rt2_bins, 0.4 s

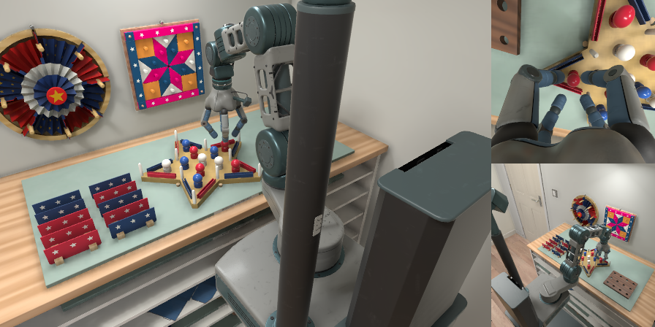R 559 -108 95, 0 0 -100, 49 87 0, 44, tips 0 -32 157, 31 0 157, 0 31 157, -31 0 157. Base. Camera -294 425 630, 68 -49 -55, -59 -81 -1

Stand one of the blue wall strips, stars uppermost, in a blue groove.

0 128 128 142 128 128 128 160 128 128 128 128 128 128 128 128 128 128 128 128 128 128 128
